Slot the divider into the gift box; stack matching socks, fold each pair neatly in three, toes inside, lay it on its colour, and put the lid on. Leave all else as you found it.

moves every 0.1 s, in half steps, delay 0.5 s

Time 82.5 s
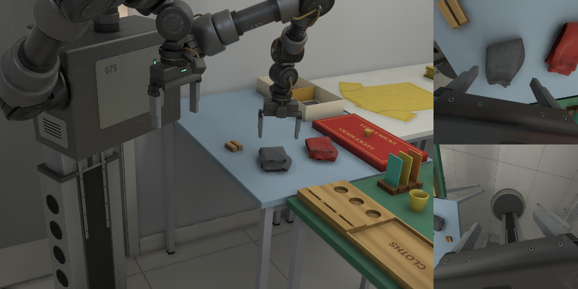C526 R483614518500600500436500423110e449533465 L558683647500600500600500501110e570561615

L496552493
L495582491
L499594493
L499586496
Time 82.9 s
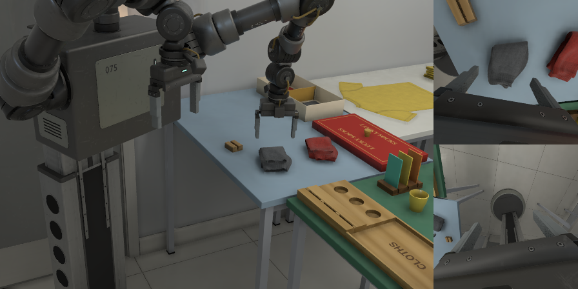C526 R483614518500600500436500423110e449533465 L556683647500600500600500506110e570560618

L499566499500500500460
L497536500500500500460
L497512500501500499460
L499500499500500500460
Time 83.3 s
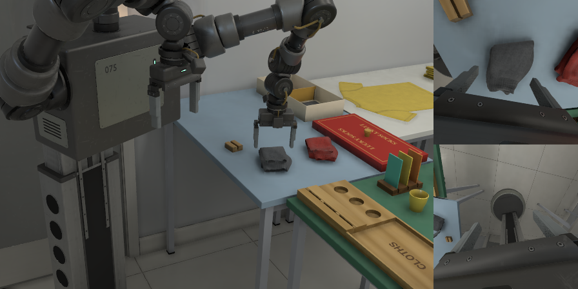C526 R483614518500600500436500423110e449533465 L556694646500600500600500505110e573569618

L500502500500500500490
L500502500500500500490
L500500500500500500490
L500500500499500501490e498498507
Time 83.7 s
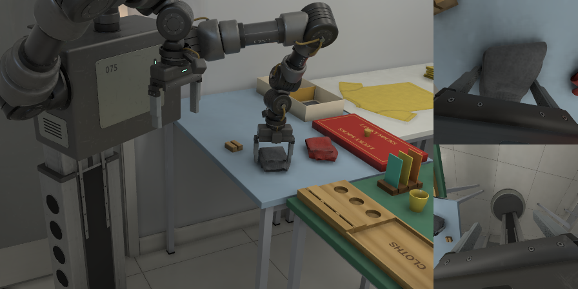C526 R483614518500600500436500423110e449533465 L556705646500600500600500505096e576583619

L500500500499500501490e498496510
L499500501500500500490
L500502500501500501490
L500502500501500501490
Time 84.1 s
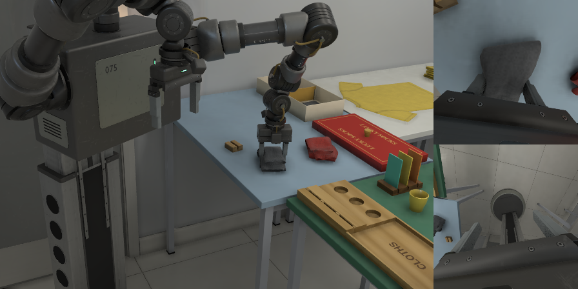C526 R483614518500600500436500423110e449533465 L555705645501600500600499505073e576583619

L500500500500500500490
L499500501500500500490
L499502501499500501490
L499502501500500503490
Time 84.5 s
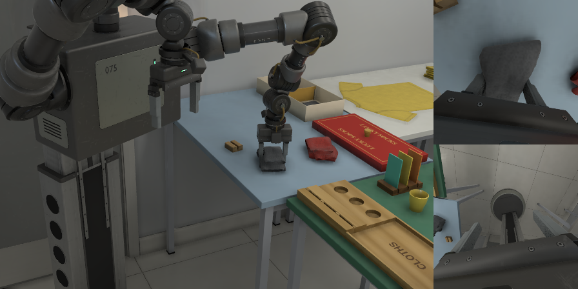C526 R483614518500600500436500423110e449533465 L556705645501600500600499505068e576582621

L500500500500500500490
L500500500500500500490
L499502499500500500490
L499502499501500501490
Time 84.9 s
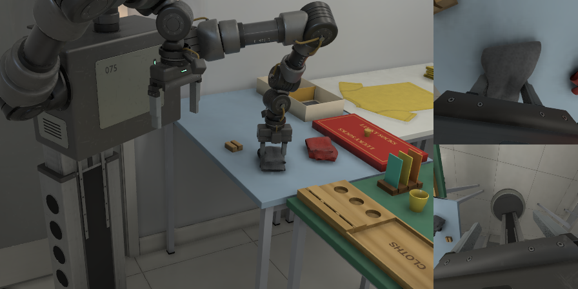C526 R483614518500600500436500423110e449533465 L556705645501600500600499505058e576582620

L500502500500500500490
L500502500499500501490
L499502501499500501490
L499502501500500500490
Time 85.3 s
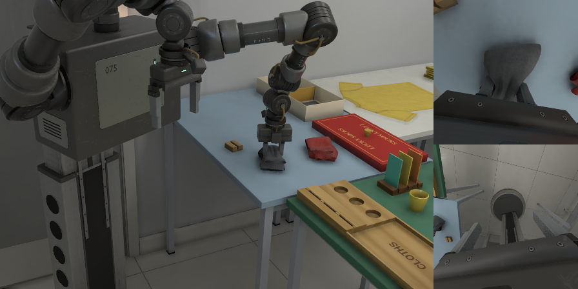C526 R483614518500600500436500423110e449533465 L556705646500600500600500506034e576582620

L500502500500500500491
L500502500500500500491
L500502500500500500492
L500502500500500500492
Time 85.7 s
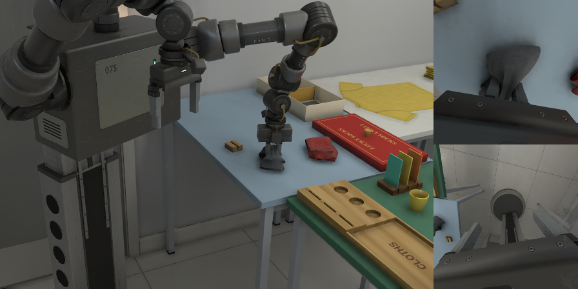C526 R483614518500600500436500423110e449533465 L556705645500600500600500506019e576582620

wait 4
L500476500
L500446500
L500408500
L499384499e465384480
L499368499e453370473
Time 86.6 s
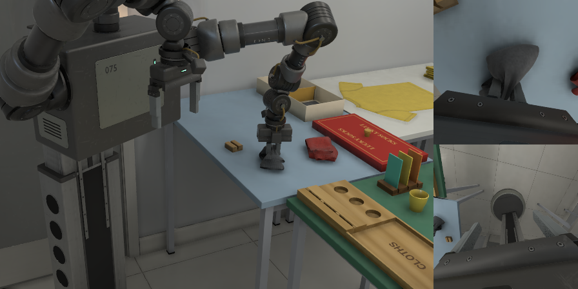C526 R483614518500600500436500423110e449533465 L556705645500600500600500506016e576582620

L499368499e443372468
L499392499e447398469
L500422500e457426477
L500458500e474460486
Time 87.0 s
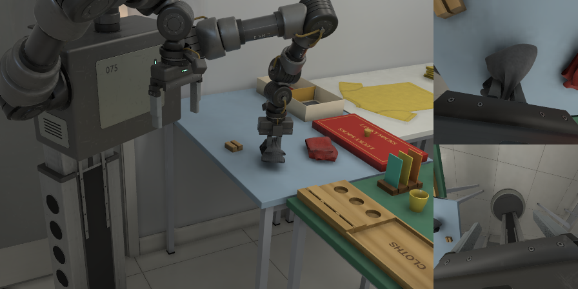C526 R483614518500600500436500423110e449533465 L556696646500600500600500506016e574573619

L501482501
hold
hold
hold
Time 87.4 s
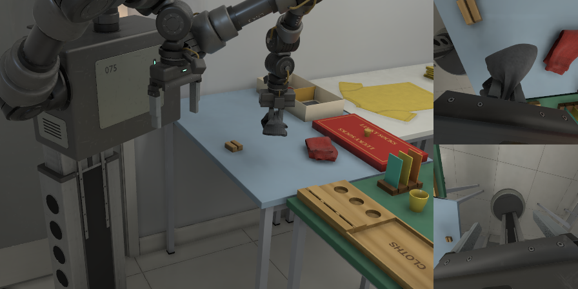C526 R483614518500600500436500423110e449533465 L555672645501600500600499506016e565550613

hold
B500500499
B500500497
B500500494
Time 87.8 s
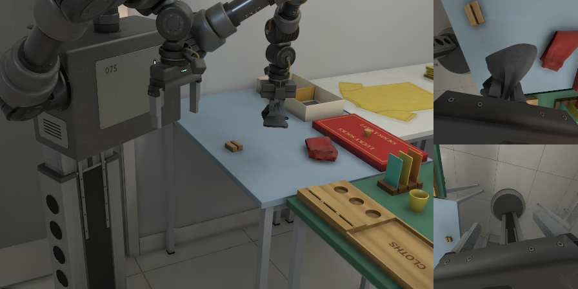C526 R483614518500600500436500423110e449533465 L556667645500600500600500506016e561545612

B500500492
B500500489
B500500488
B500500486
B500500485
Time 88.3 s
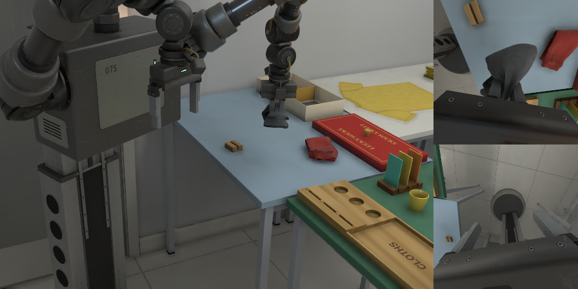C526 R483614518500600500436500423110e449533465 L556667645500600500600500505016e561545611

B500500483
B500500483
B500500483
B500500483
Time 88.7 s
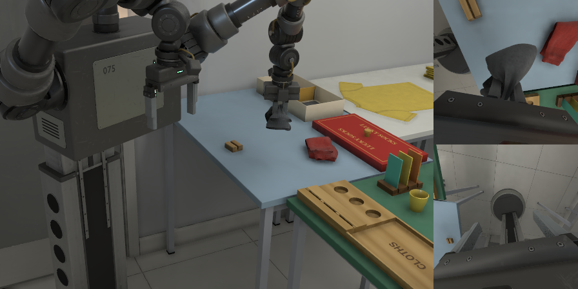C526 R481614516500600500434500425110e446533464 L558667641500600500600500502016e562545607

B500500483
B500500484
B500500485
B500500487
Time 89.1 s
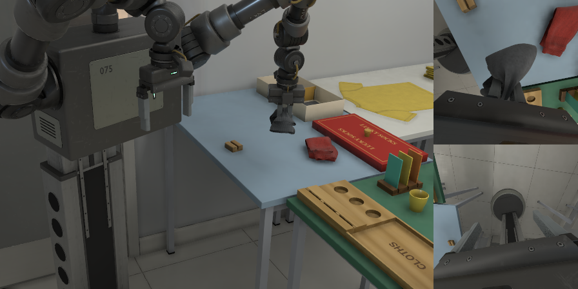C526 R478614513500600500430500429110e440533463 L561667634500600500600500497016e564545601

B500500489
B500500491
B500500492
B500500495
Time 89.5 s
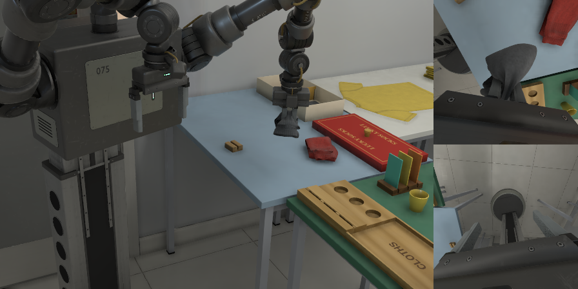C526 R475614511500600500427500432110e435533463 L564667628500600500600500492016e565545594

hold
B500500499
B500500497
B500500495
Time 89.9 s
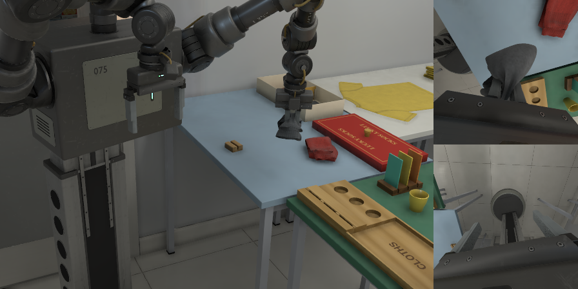C526 R473614509500600500424500435110e431533463 L566667623500600500599500489016e565545589

B500500492
B500500490
B500500487
B500500486
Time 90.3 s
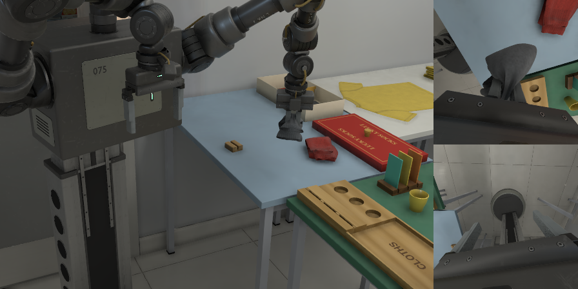C526 R472614509500600500424500435110e430534463 L566667622500600500599500489016e566545588

B500500485
B500500484
B500500483
B500500483
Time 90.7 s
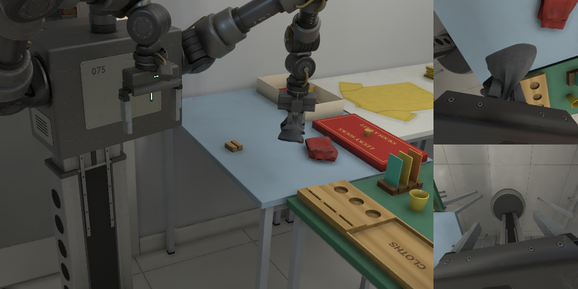C526 R471614508500600500422500437110e427533463 L567667619500600500599500486016e566545585

B500500483
B500500484
B500500484
B500500485
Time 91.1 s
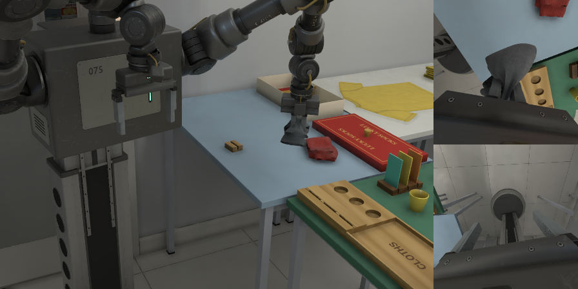C526 R467614506500600500419500441110e422533463 L569667612500600500598500482016e566545579

B500500487
B500500489
B500500491
B500500493
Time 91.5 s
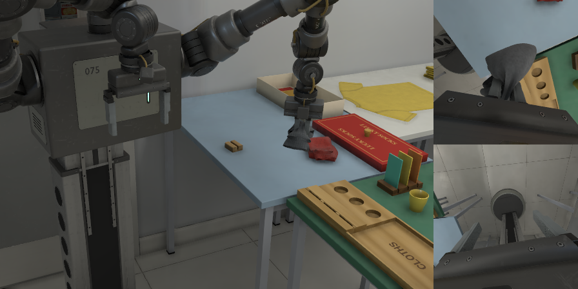C526 R464614504500600500417500445110e417533463 L571667605500600500597500477016e566545572

hold
B500500498
hold
B500500497
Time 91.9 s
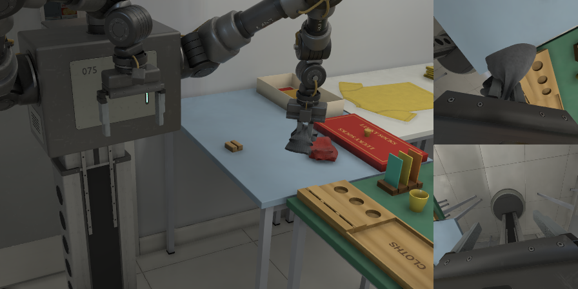C526 R461614503500600500415500448110e412533464 L572667600500600500596500473016e566545567

B500500495
L500500500 B500500492
B500500489
B500500487
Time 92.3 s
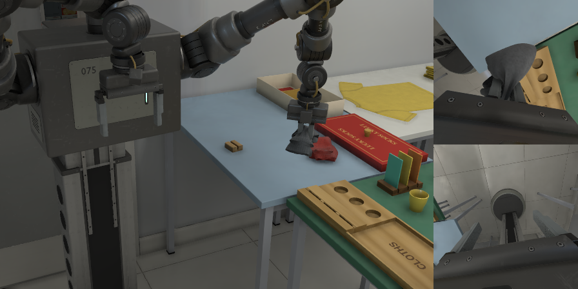C526 R460614503500600500414500449110e411534464 L572667598500600500596500472016e566545565

B500500486
B500500486
B500500484
B500500483
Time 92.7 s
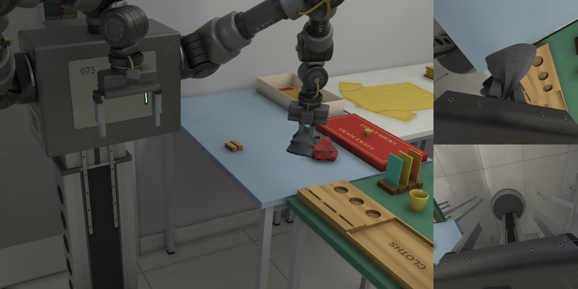C526 R459614502500600500413500450110e409533464 L572667596500600500596500470016e566545563

B500500482
B500500483
B500500483
B500500484
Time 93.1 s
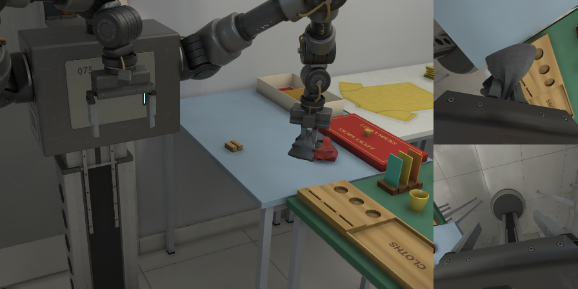C526 R456614501500600500411500454110e405533465 L573667590500600500594500466016e565545557

B500500484
B500500486
B500500487
B500500489
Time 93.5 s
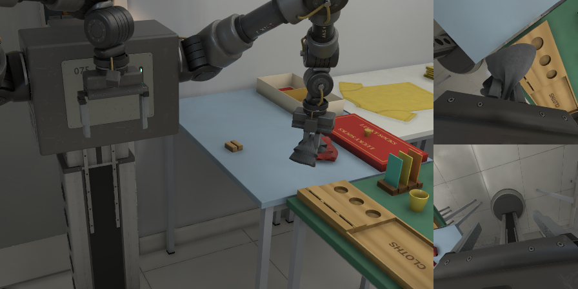C526 R452614499500600500409500459110e399533466 L574667582500600500592500462016e564545550

B500500491
B500500493
B500500495
hold
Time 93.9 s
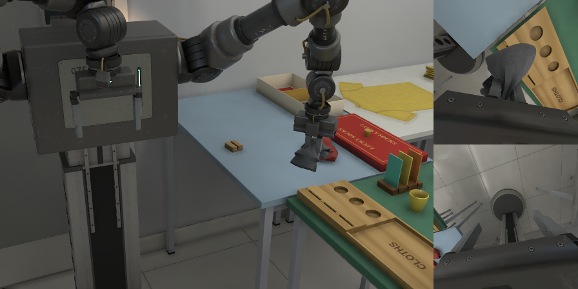C526 R449614498500600500407500463110e394533468 L574667576500600500590500457016e563545544

B500500499
B500500498
B500500495
B500500492
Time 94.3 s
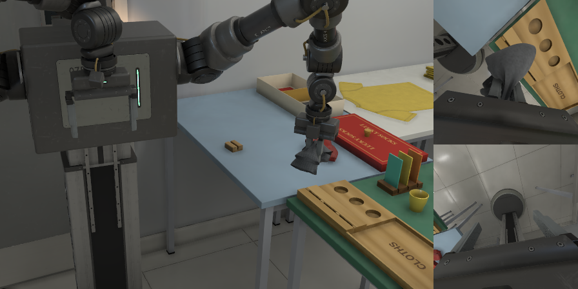C526 R447614498500600500406500465110e391534469 L574667572500600500589500455016e562545540

B500500489
B500500488
B500500486
B500500485
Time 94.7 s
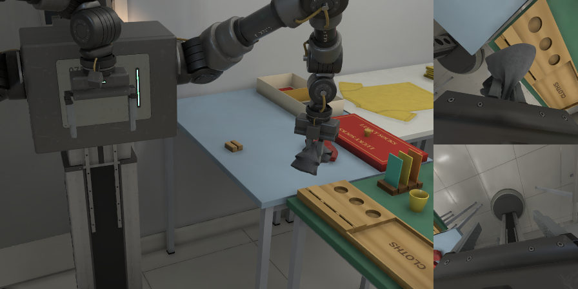C526 R446614498500600500406500466110e391534469 L574667571500600500589500455016e562545539

B500500484
B500500483
B500500483
B500500483
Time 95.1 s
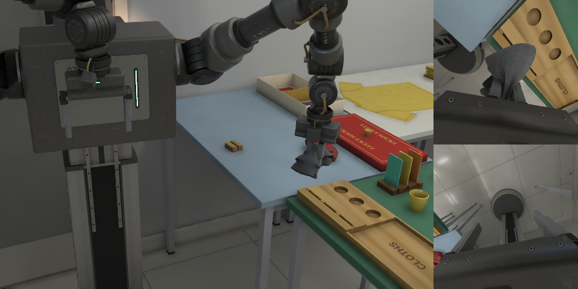C526 R444614497500600500405500469110e388533470 L574667566500600500588500452016e561545535

B500500484
B500500484
B500500485
B500500487
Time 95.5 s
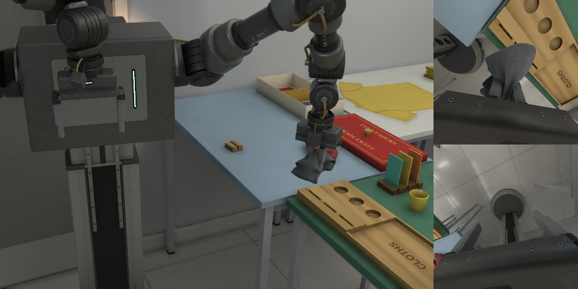C526 R440614497500600500404500474110e383533472 L573667559500600500585500447015e559545529

B500500489
B500500491
B500500493
B500500496
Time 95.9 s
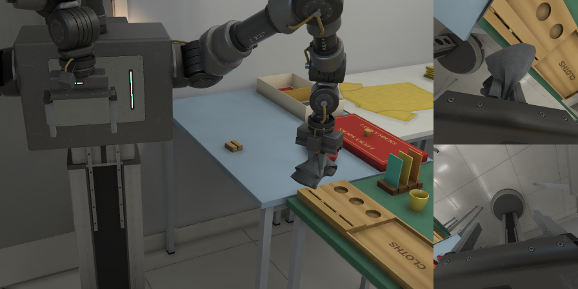C526 R436614496500600500402500478110e378533475 L572667552500600500582500443015e556545523

hold
B500500499
B500500497
B500500494
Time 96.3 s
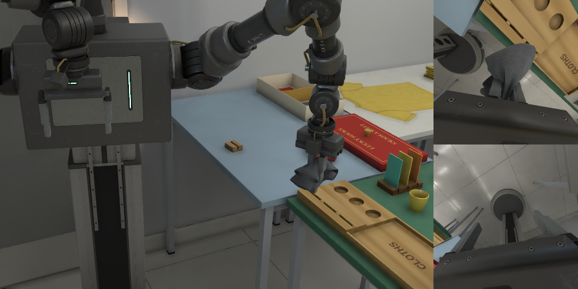C526 R434614496500600500402500481110e374534476 L571667548500600500581500441015e554545518

B500500491
B500500489
B500500487
B500500486
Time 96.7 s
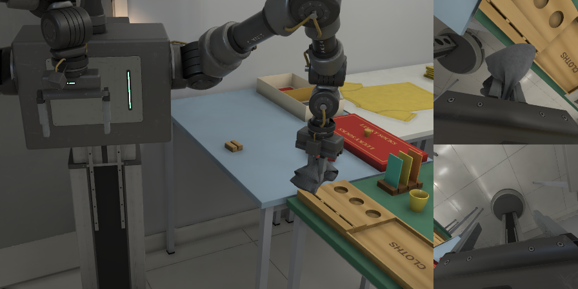C526 R433614496500600500402500482110e373534477 L571667547500600500580500440015e554545517

B500500485
B500500484
B500500483
B500500482
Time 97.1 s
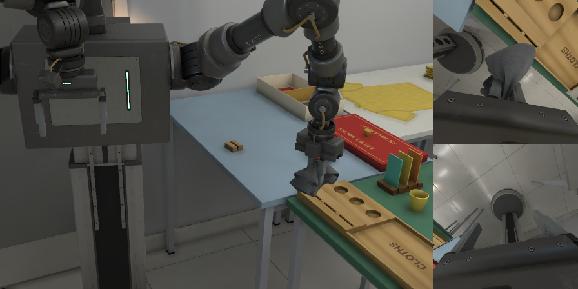C526 R431614496500600500401500485110e371533478 L570667543500600500579500438015e552545515

B500500483
B500500484
B500500485
B500500485
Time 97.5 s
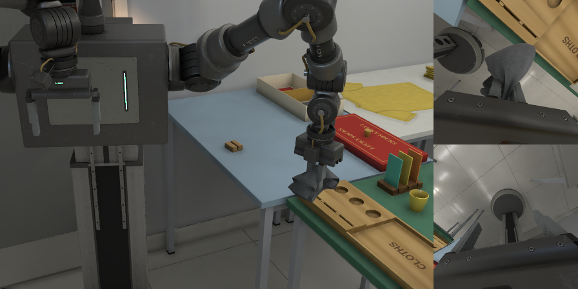C526 R428614496500600500401500489110e367533481 L569667536500600500576500435015e550545509

B500500487
B500500489
B500500491
B500500493
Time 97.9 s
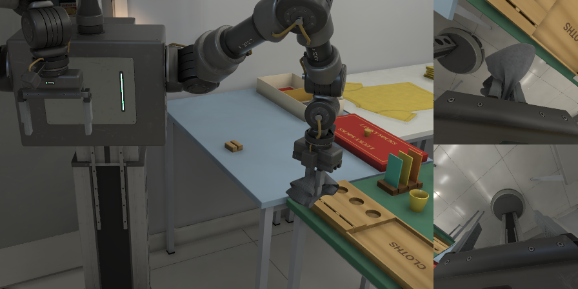C526 R423614496500600500400500494110e362533484 L567667529500600500572500431015e546545503

B500500496
hold
B500500498
B500500496
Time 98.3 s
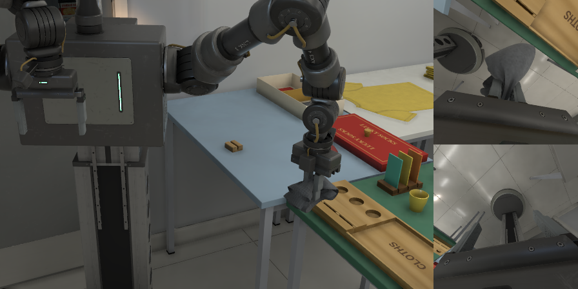C526 R421614496500600500400500498110e359533487 L565667524500600500570500428015e543545498

B500500493
B500500491
B500500489
B500500487
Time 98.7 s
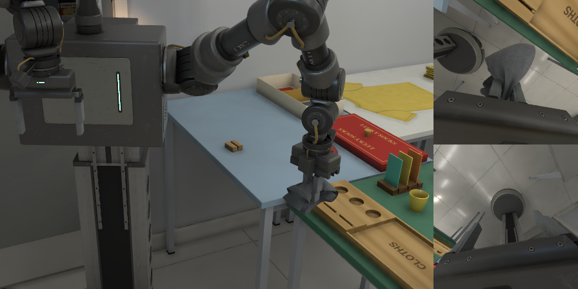C526 R420614496500600500400500499110e358534488 L564667523500600500569500428015e542545497

B500500484
B500500483
B500500483
B500500483
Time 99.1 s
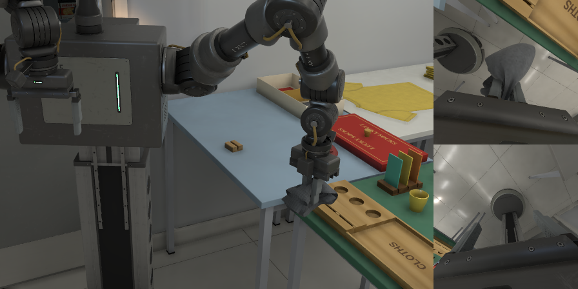C526 R418614496500600500400500501110e356533489 L563667520500600500567500426015e541545495

B500500484
B500500484
B500500485
B500500487
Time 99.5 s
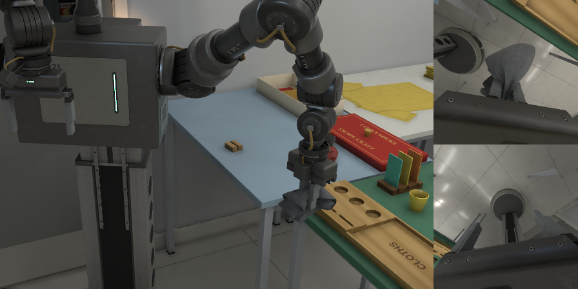C526 R414614497500600500400500506110e352533492 L560667513500600500564500423015e537545490

B500500490
B500500492
B500500494
hold
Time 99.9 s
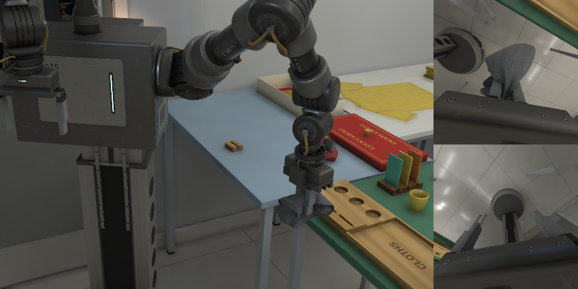C526 R411614498500600500401500511110e348533496 L557667507500600500560500420015e533545485

hold
B499500500
B497500500
L499500501 B495500501
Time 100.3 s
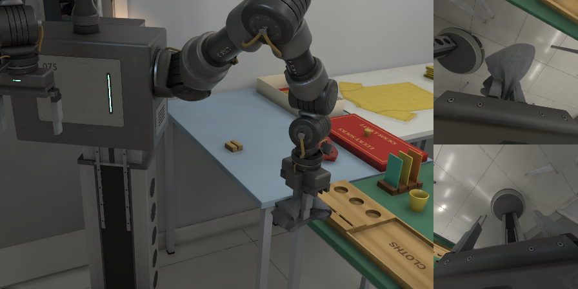C526 R408614498500600500401500514110e346534499 L555667503500600500558500418015e530545481

L500500503500502500500 B494500501
B493500500
B492500500
B491500500
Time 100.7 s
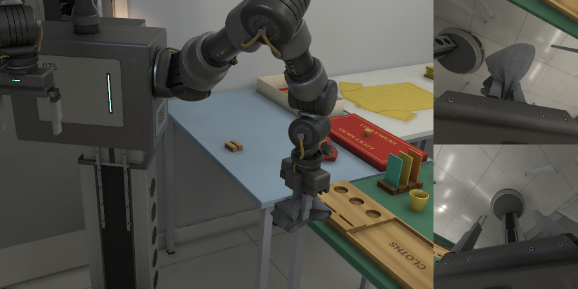C526 R408614498500600500401500514110e345533499 L555667503500600500557500418015e529545481

B491500500
B490500500
B490500500
B489500500
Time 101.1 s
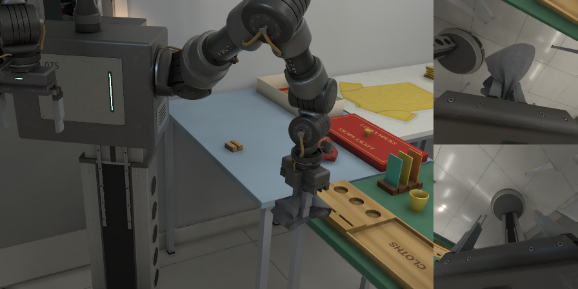C526 R409614501500600500401500514110e346534502 L556667506500600500557500418015e530545483

B490500500
B490500500
B490500500
B490500500
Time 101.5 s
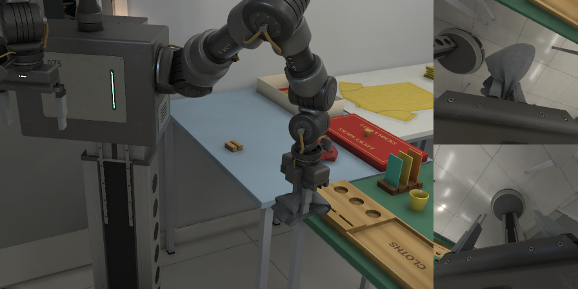C526 R409614505500600500401500514110e346533505 L556667510500600500557500418015e530545487

B491500500
B493500500
B494500500
B494500500
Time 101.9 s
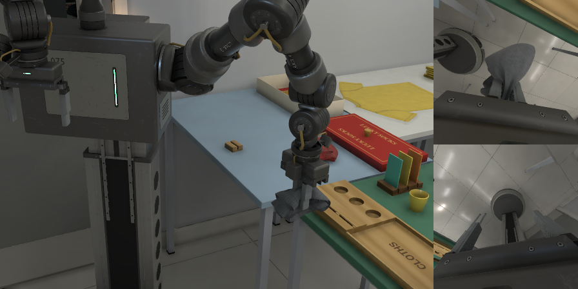C526 R410614509500600500401500514110e347533510 L557667515500600500557500418015e531545491

B495500500
hold
B499500500
hold
